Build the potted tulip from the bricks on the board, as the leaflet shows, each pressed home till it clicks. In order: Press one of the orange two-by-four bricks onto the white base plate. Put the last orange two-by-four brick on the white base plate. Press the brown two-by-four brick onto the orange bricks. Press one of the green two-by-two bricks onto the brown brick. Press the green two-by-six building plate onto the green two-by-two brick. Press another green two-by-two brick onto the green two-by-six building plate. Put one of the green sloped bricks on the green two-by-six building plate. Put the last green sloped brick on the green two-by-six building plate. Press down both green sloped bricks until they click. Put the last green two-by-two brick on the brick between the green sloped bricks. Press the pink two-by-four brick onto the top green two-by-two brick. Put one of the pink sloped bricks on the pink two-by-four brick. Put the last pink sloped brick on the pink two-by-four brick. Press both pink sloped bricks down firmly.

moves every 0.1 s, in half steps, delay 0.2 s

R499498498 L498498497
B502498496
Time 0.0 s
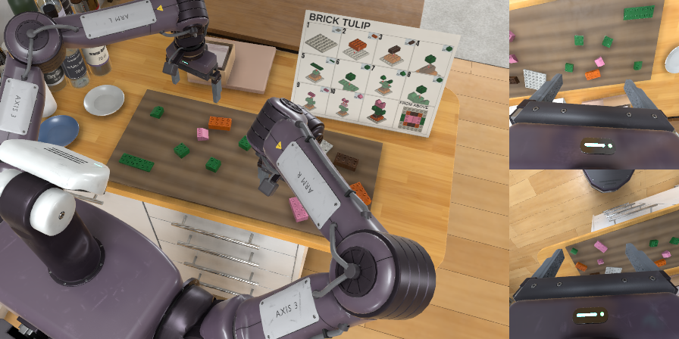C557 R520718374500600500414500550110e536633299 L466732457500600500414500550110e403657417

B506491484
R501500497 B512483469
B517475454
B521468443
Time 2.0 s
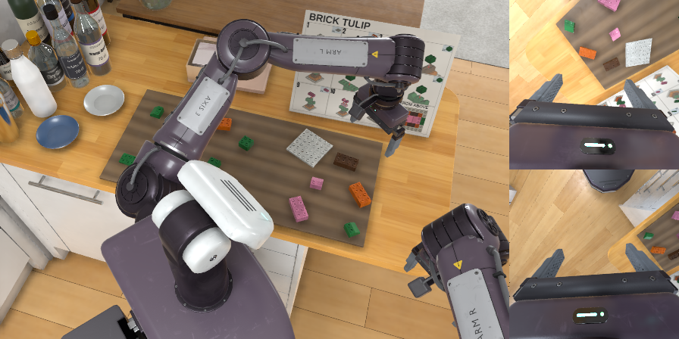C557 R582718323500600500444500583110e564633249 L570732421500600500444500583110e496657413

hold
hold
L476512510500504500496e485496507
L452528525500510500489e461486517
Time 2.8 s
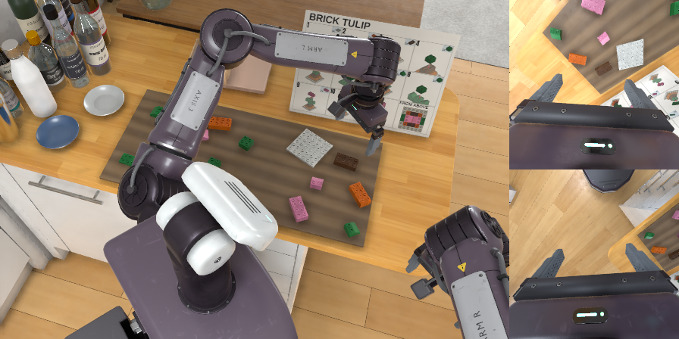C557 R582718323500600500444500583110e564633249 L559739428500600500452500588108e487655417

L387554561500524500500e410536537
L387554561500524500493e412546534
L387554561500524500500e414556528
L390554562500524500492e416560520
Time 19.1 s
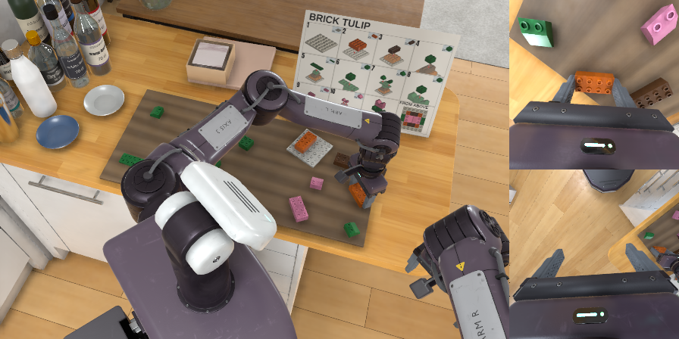C557 R582718323500600500444500583110e564633249 L573791416500600499462500593062e504693417

L495460503502502499500
L481460519500516500500
L463470539501534502500
L447480562500554500500e464470522
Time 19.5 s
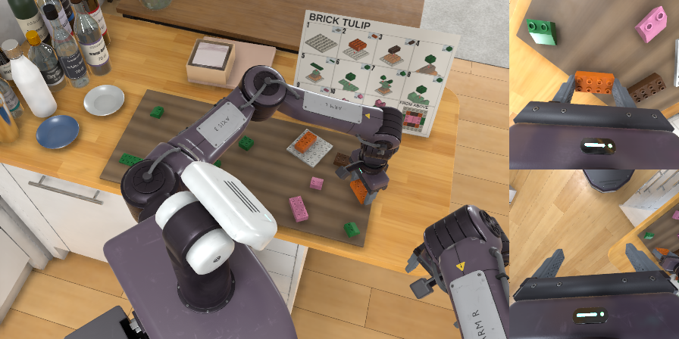C557 R582718323500600500444500583110e564633249 L573785417500600500464500593062e503691418

L436488578498568501500
L430494584498572501500
L430496584500572500500
L435498581500570500500
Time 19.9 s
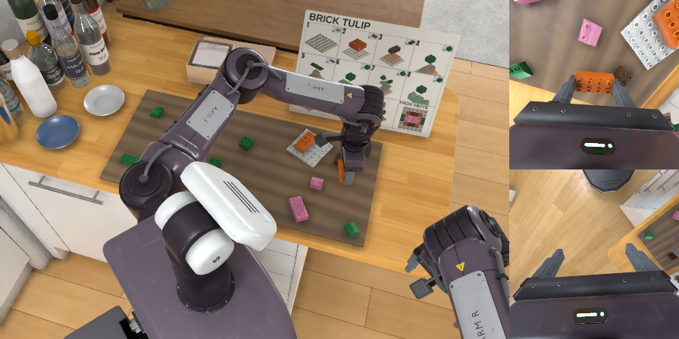C557 R582718323500600500444500583110e564633249 L561782432499600500507500600062e494684423

L440500573500566500500
L452500559502552499500e470500512
L465500538502538499500e484512508
L481500519500520500500
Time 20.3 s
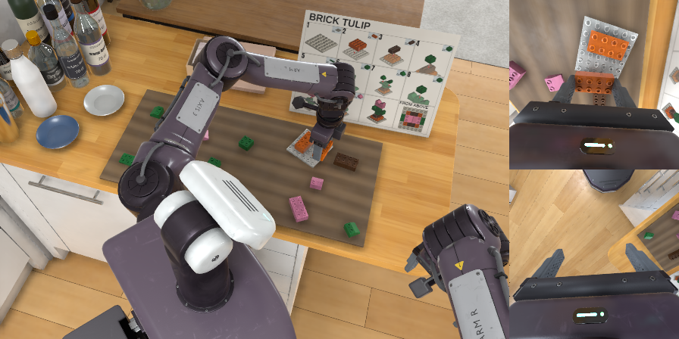C557 R582718323500600500444500583110e564633249 L548782449499600500555501584062e484681428

hold
hold
hold
L498496497500502500500
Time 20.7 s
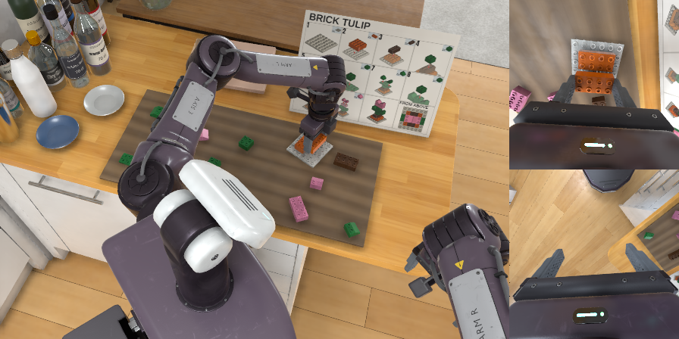C557 R582718323500600500444500583110e564633249 L545782453500600500565500576062e480682430

L499498498
L499504498
L501512497502500499500
L502516496
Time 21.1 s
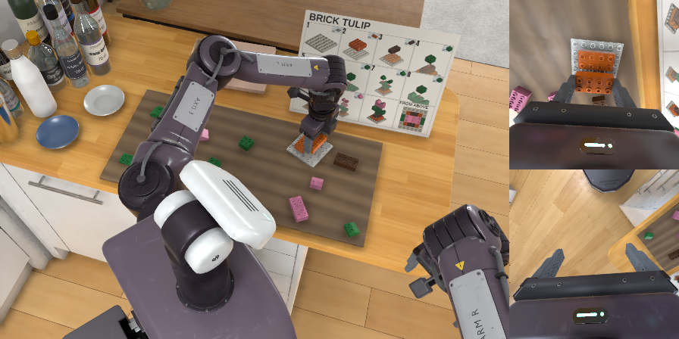C557 R582718323500600500444500583110e564633249 L545782453500600500566500575062e480682430

L500516496
L498514497
L497510499
L497508499
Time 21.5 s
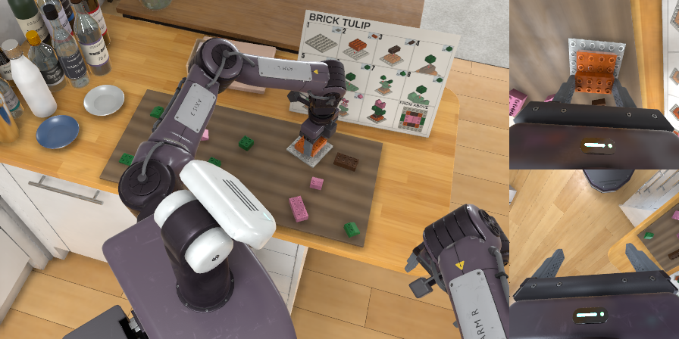C557 R582718323500600500444500583110e564633249 L545786453500600500566500575062e481684430

L496506498
L498504497
hold
L499500498
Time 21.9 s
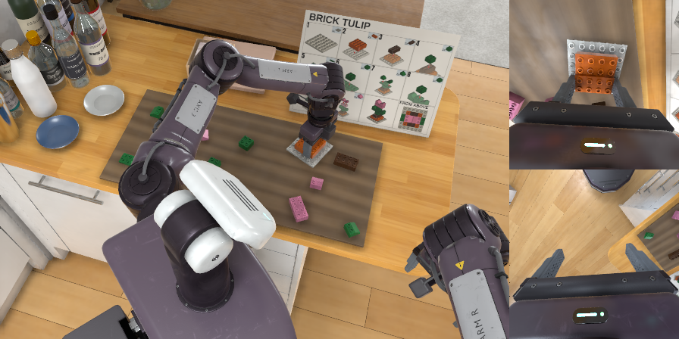C557 R582718323500600500444500583110e564633249 L545788453500600500566500575062e481685430

L497502499
L496508498e506516499
L498514497e506524499
L498520497
L498522497
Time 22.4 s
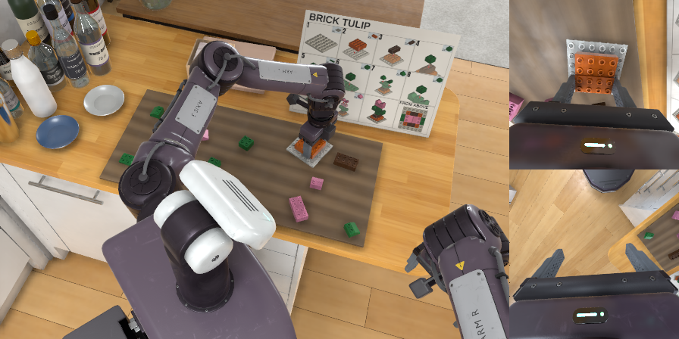C557 R582718323500600500444500583110e564632249 L545789453500600500566500575062e481686430

L498524497
L496520498
L496510498
L496500498
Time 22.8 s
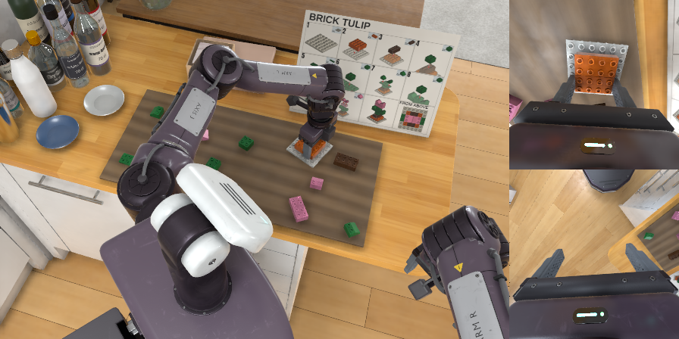C557 R581718322500600500444500583110e564633249 L545789453500600501566499576062e482688430

L498498497
hold
hold
hold
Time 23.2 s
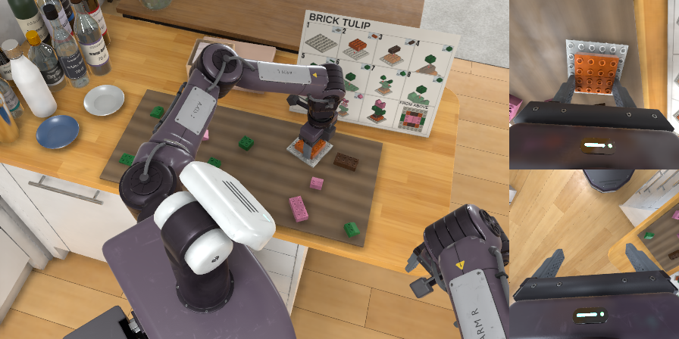C557 R582718323500600500444500583110e564633249 L545789453500600501566499576062e481688430

hold
hold
hold
L497498499500500500514
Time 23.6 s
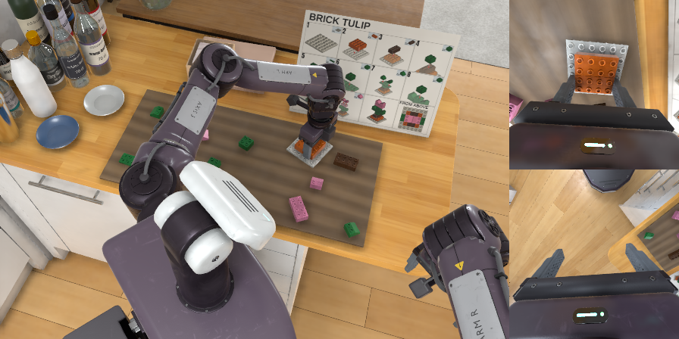C557 R582718323500600500444500583110e564633249 L545789453500600501566500575062e481688430

L497498499500502500513
hold
L498498497500500500500
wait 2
L499486498
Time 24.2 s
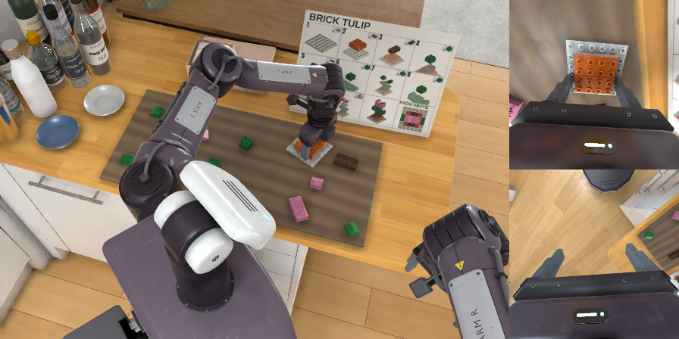C557 R582718323500600500444500583110e564633249 L545789453500600500566500575075e481688430

L499462498
L513452490500494500493
L535462480500486500500
L561478469500476500487
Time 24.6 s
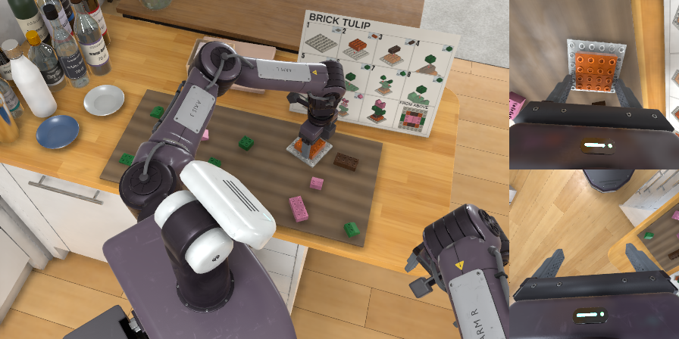C557 R582718323500600500444500583110e564633249 L545786453500600500566500575075e480686430

L582488461500468500500
L581494459500470500494
L561496466500476500500
L536498478500484500500
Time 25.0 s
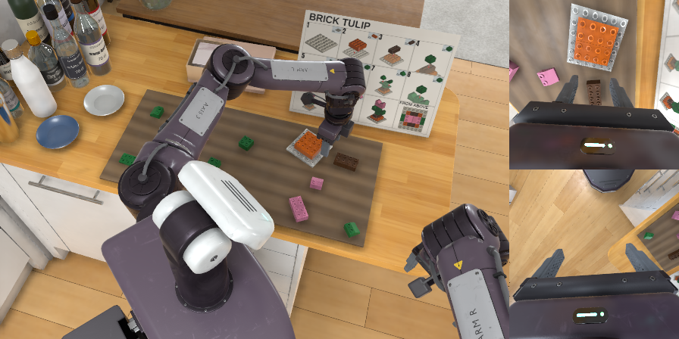C557 R582718323500600500444500583110e564633249 L557780448500600500552500585055e490686426

L513498490
hold
hold
hold
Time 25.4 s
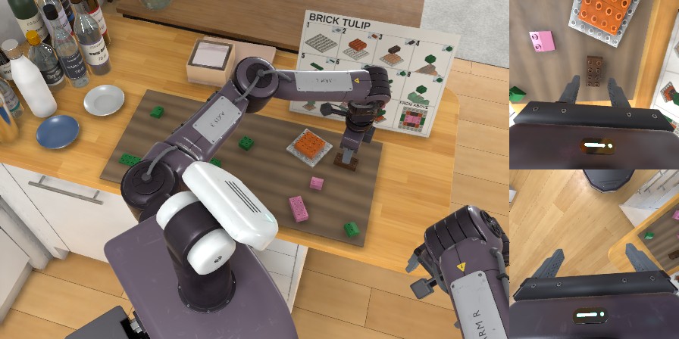C557 R582718323500600500444500583110e564633249 L567780442500600500541500591049e499688421

hold
L498516497500498500500
L496532498
L496538498
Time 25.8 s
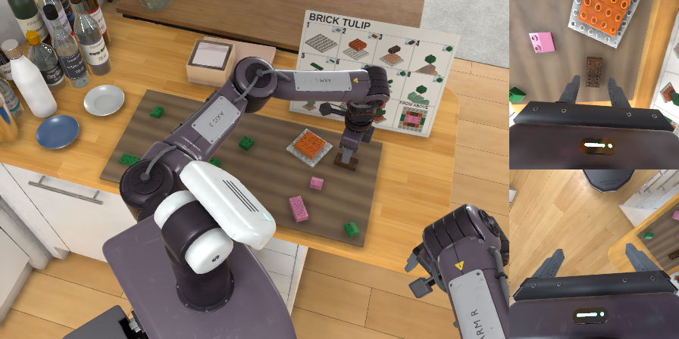C557 R582718323500600500444500583110e564633249 L567780443500600500541500591049e499688421

L497534499
L496528498
L498520497502500499470
L498510497
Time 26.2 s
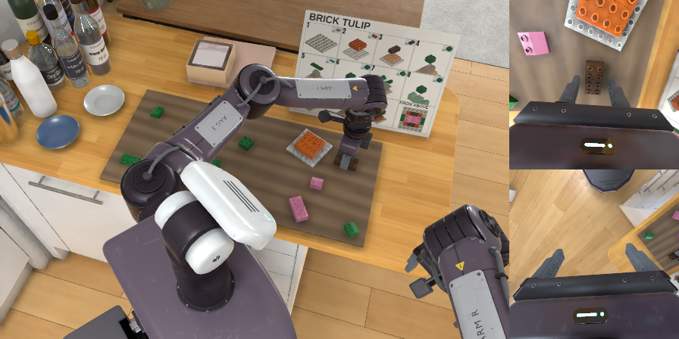C557 R582718323500600500444500583110e564633249 L567788443500600500540500591049e500693420

hold
hold
hold
hold
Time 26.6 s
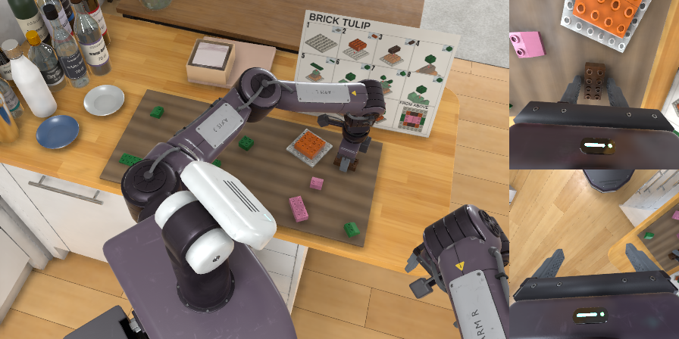C557 R582718323500600500444500583110e564633249 L567791443500600501540499591038e501694419

L496494498
L496476498e508486497
Re503500508 L493458500e502474499
L470454512500508500500
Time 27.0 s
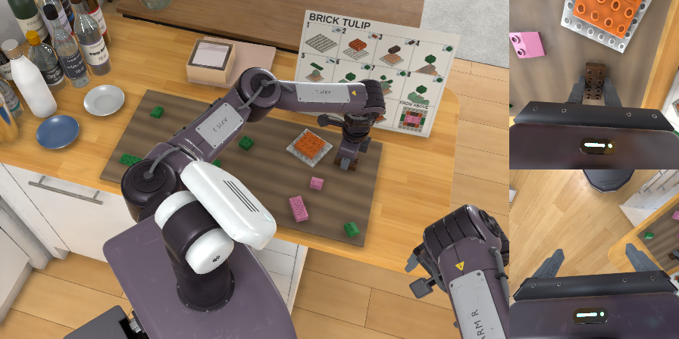C557 R582718323500600500444500583110e564633249 L567791443500600500541500591030e500694420

L440460525498520501500
L415468541500528500500
L400484548500532500500
L413494542498528501500
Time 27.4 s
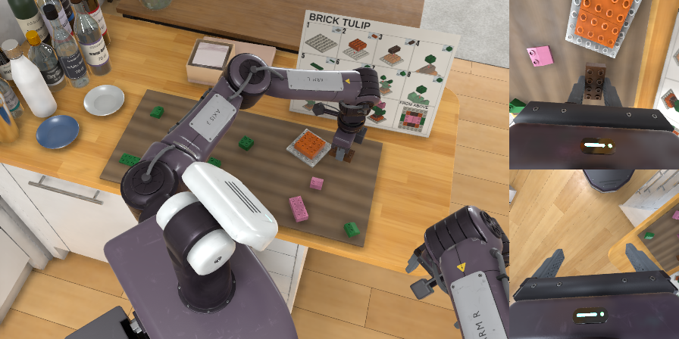C557 R582718323500600500444500583110e564633249 L561782446500600501547500588030e493687424

L438498529498522501500
L470498512500512500500
hold
L500498496
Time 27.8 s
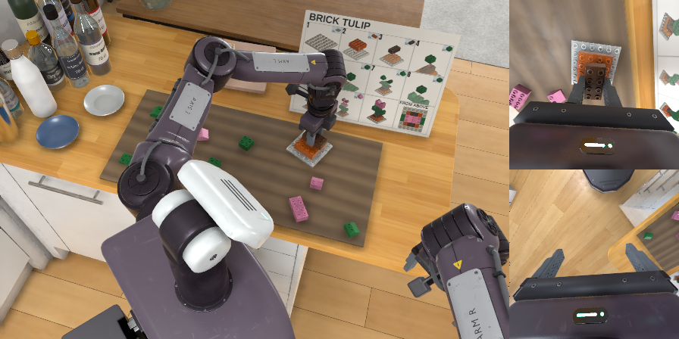C557 R581718323500600500444500583110e564633249 L543780455500600500564500577030e478684431

hold
hold
L496508498
L496516498501502502500
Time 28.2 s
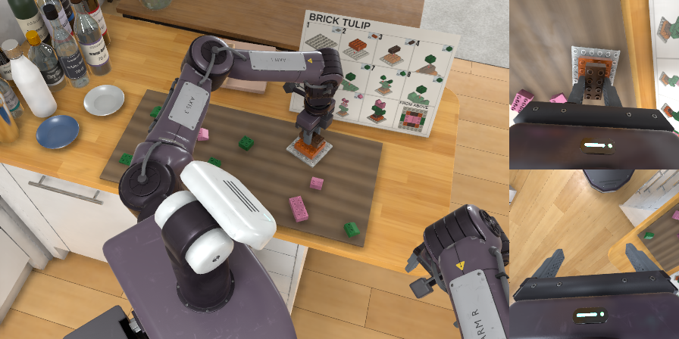C557 R582718323500600500444500583110e564633249 L542780456500600500566500576030e477684431

L498516497
L501508497
L501504497
hold
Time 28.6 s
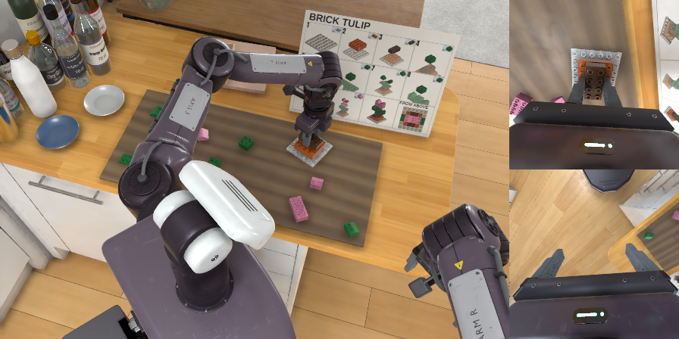C557 R582718323500600500444500583110e564633249 L542783456499600500566500575030e478685431

L496500498
L494502499
L496508498
L498516497
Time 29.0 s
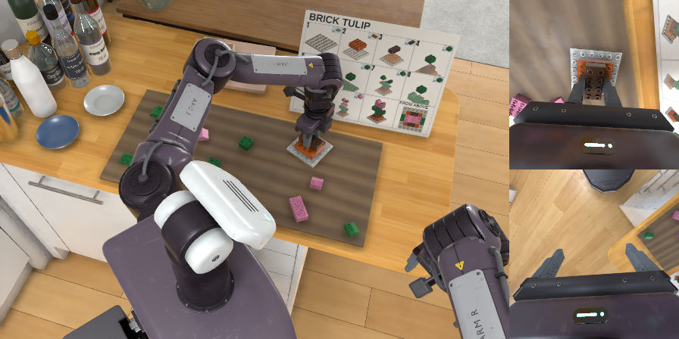C557 R582718323500600500444500583110e564633249 L542784456499600501566500575030e478685431

L498520497500500500500
L498524497e511506498
hold
hold
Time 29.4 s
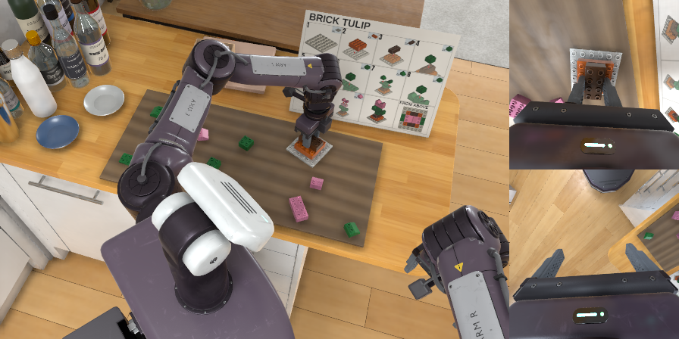C557 R581718322500600500444500583110e564633249 L542784456500600501566499575030e478686431

L496510498
L496502498
L498500497
hold
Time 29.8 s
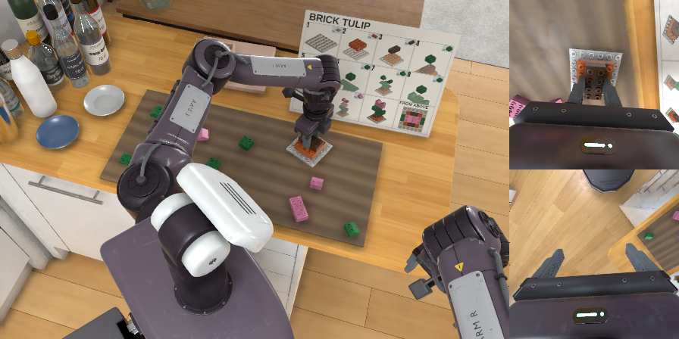C557 R582718323500600500444500583110e564633249 L542785456500600501566499575030e478685431

hold
hold
L496500498500500500514
L496500498500500500513
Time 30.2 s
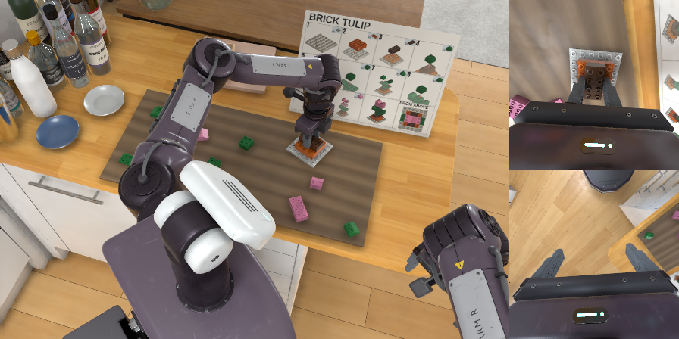C557 R582718323500600500444500583110e564633249 L542785456500600501566499575030e478685431

hold
hold
L501492497
L500472496
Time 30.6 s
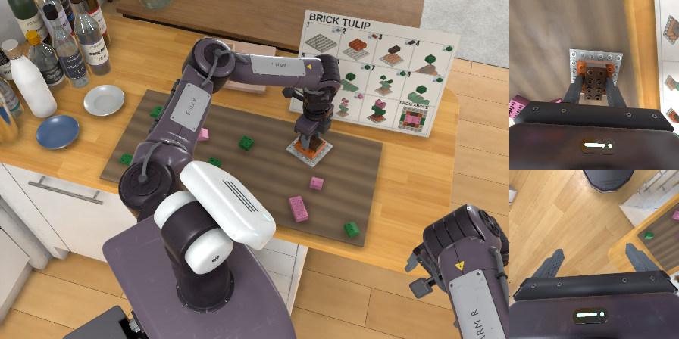C557 R582718323500600500444500583110e564633249 L542785456500600501566499575044e477685431

L495454496
L474460500500498500500
L448476500498498501503
L418490502500498500500
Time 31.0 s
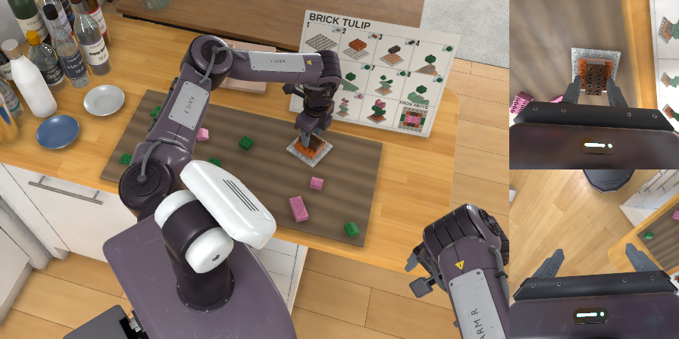C557 R582718323500600500444500583110e564633249 L542780456500600501566499575043e476683431

L401498503500498500504
L392504504500496500500
L393506503500496500505e411506497
L400508502e419508492
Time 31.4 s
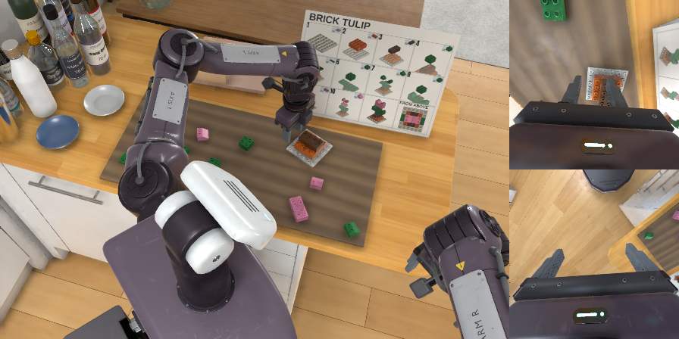C557 R582718323500600500444500583110e564633249 L526777457500600501565500576044e459682434

L408508501500498500500
L426508499
L448506500499498503500
L473502498
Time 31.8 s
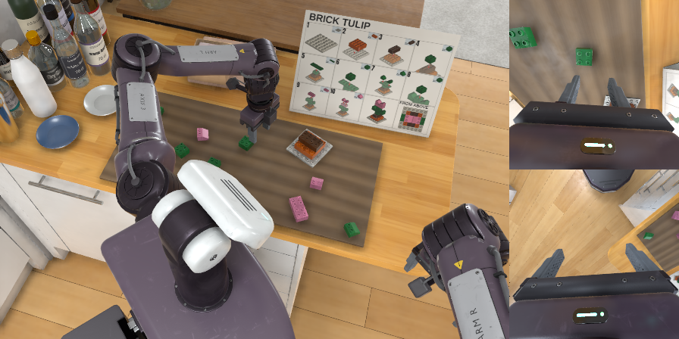C557 R582718323500600500444500583110e564633249 L503779458500600501563499578049e439684432

L492500498
hold
hold
hold
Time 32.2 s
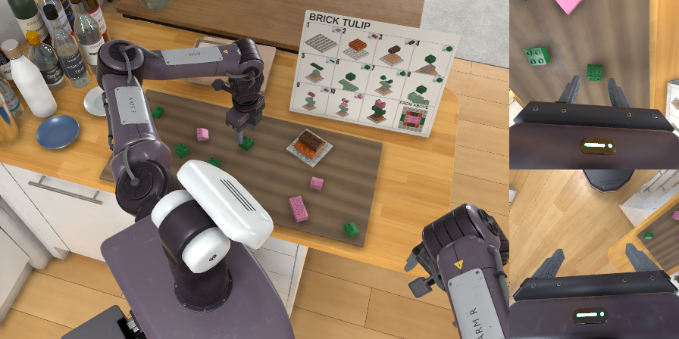C557 R582718323500600500444500583110e564633249 L496780459499600500562500578049e433686430

hold
hold
L500496496
hold
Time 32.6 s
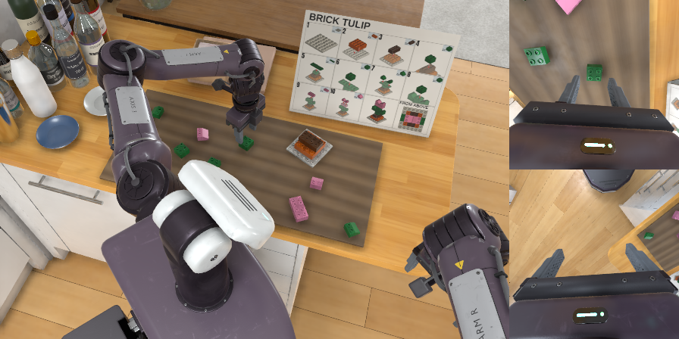C557 R582718323500600500444500583110e564633249 L496780459499600500562500578049e433686430

hold
hold
L484498486501496497500
L468498471501492497500
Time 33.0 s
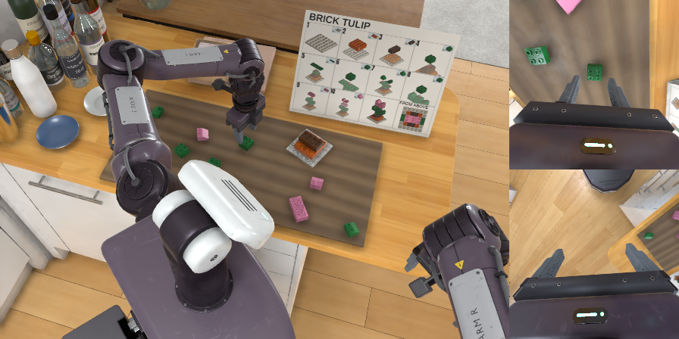C557 R582718323500600500444500583110e564633249 L496780458499600500562500578049e433686430

L449498456502488499500
L437500445500486500500
L432500441500484500500
L434498444500484500500
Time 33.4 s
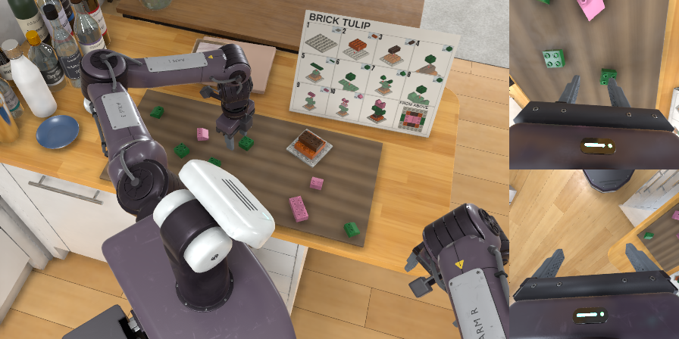C557 R582718323500600500444500583110e564633249 L488780452500600501557499582049e424689427

L445498454498488501500e449514464
L463498467498492501500e467504474
L481500481500496500500e485498488
hold
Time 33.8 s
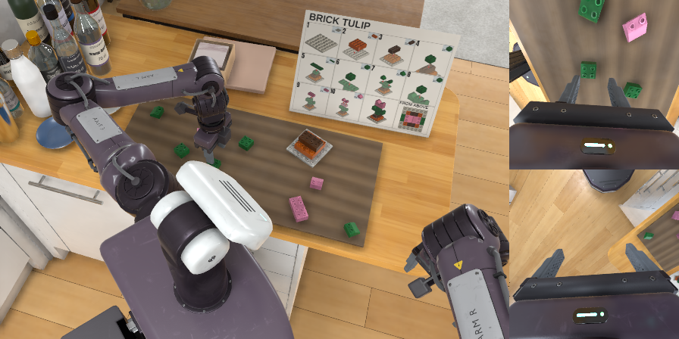C557 R581718323500600500444500583110e564633249 L475780441500600500548499588049e409695417

hold
hold
L498498497
hold
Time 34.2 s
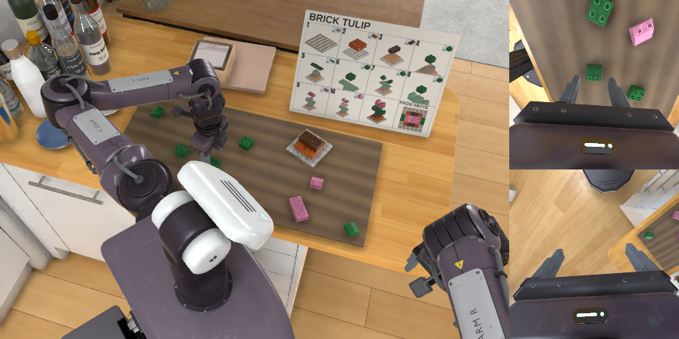C557 R582718323500600500444500583110e564633249 L474780440500600501547499588049e406695415

L498506497
L498522497498500501500
L498534497
L499538498
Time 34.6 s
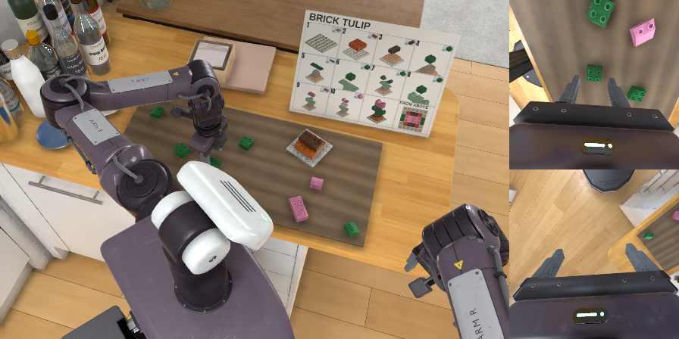C557 R582718323500600500444500583110e564633249 L473781440501600500547499588049e406695415

L499532498
L498524497
L500514496502500499470
hold
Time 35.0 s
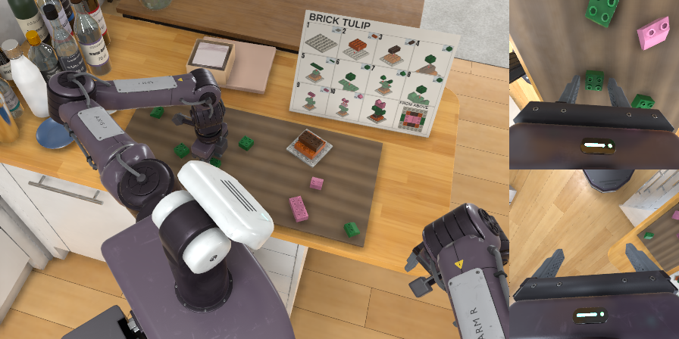C557 R582718323500600500444500583110e564633249 L473789440500600499547501588049e408694417

hold
hold
hold
hold
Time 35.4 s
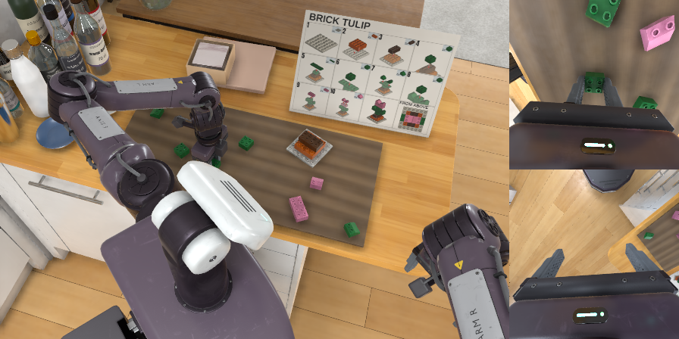C557 R582718323500600500444500583110e564633249 L473791440500600500547500588031e409694417

L499486498
L499466498
L516458499500502500500
L545460507501504502500
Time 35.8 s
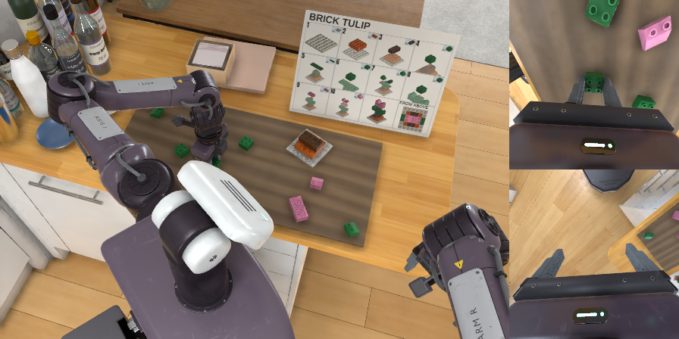C557 R582718323500600500444500583110e564633249 L473789440500600500547500588030e408694417

L577468518501508502500
L608474525498510501500
L623478527500512500500
L626480527500512500500
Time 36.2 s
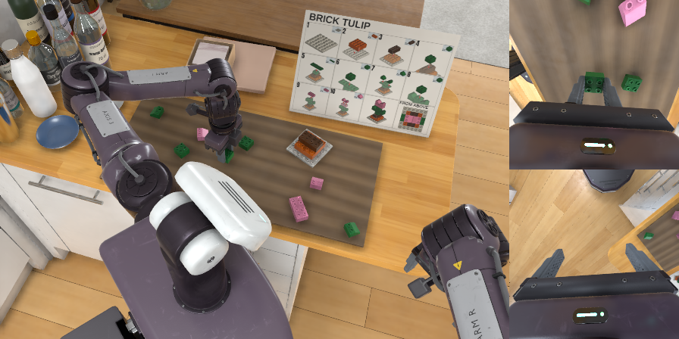C557 R581718323500600500444500583110e564633249 L485781443500600500551500586030e415692422

L625480526502512499500
L624482524502512499500e633474523
L619486525502512499500e634464511
L617486528502512499500e633470497
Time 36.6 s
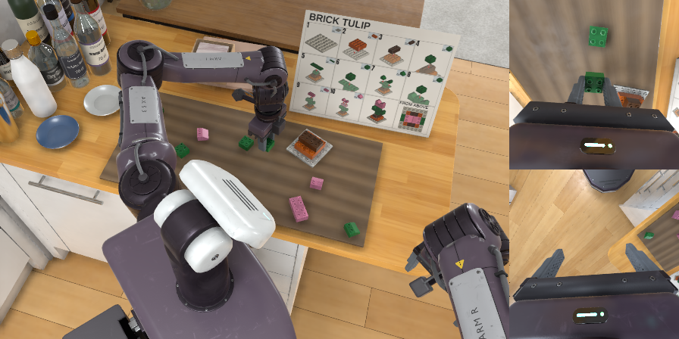C557 R582718323500600500444500583110e564633249 L514777449499600500558501581030e442689433

L602490523502510499500e616486489
L576492516502508499500
L545496507
L515498502
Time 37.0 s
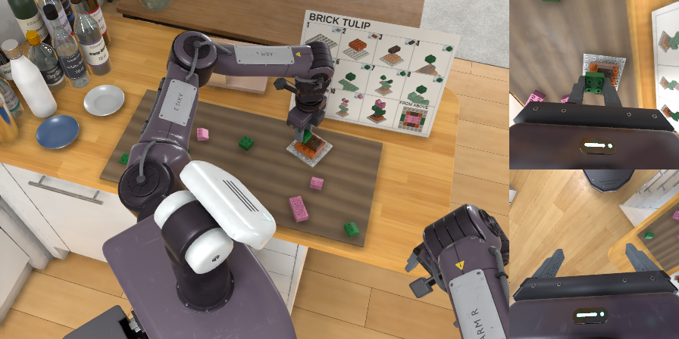C557 R582718323500600500444500583110e564633249 L538775455499600500565501576030e469683433

hold
hold
hold
hold
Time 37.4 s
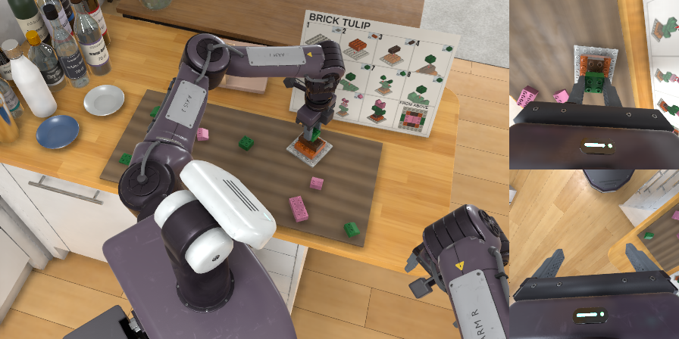C557 R582718323500600500444500583110e564633249 L542775456500600500566500575030e475683431

hold
hold
L499498498
L499498498
